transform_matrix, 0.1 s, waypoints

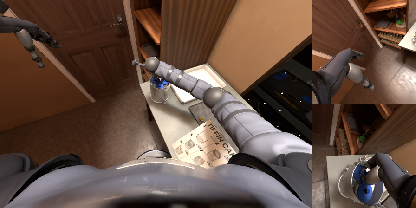R 619 -3 966, 1 1 -100, 95 -32 1, 3, tips 15 33 124, 16 57 125, 7 45 62, -10 43 56, -22 42 51. L 476 401 1243, 0 0 -100, -100 0 0, 96, tips 15 12 123, 21 -106 124, 4 -106 125, -13 -107 122, -28 -104 102. Base. Camera 113 0 1485, 51 0 -86, 0 -100 0
right matrix: 0.321 0.947 0.011 0.619 0.947 -0.321 0.009 -0.003 0.012 0.007 -1.000 0.966; gripper: 0.003; thumb: 0.015 0.033 0.124; index: 0.016 0.057 0.125; middle: 0.007 0.045 0.062; ring: -0.010 0.043 0.056; little: -0.022 0.042 0.051
left matrix: 0.001 -1.000 0.002 0.476 -1.000 -0.001 0.000 0.401 0.000 -0.002 -1.000 1.243; gripper: 0.096; thumb: 0.015 0.012 0.123; index: 0.021 -0.106 0.124; middle: 0.004 -0.106 0.125; ring: -0.013 -0.107 0.122; little: -0.028 -0.104 0.102
base: 0.000 0.000 0.000

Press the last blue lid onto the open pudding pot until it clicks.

right matrix: 0.318 0.948 -0.009 0.619 0.948 -0.318 0.005 -0.004 0.002 -0.010 -1.000 0.956; gripper: 0.000; thumb: 0.016 0.033 0.124; index: 0.016 0.056 0.125; little: -0.021 0.041 0.051
left matrix: 0.001 -1.000 0.000 0.480 -1.000 -0.001 0.000 0.401 0.000 0.000 -1.000 1.242
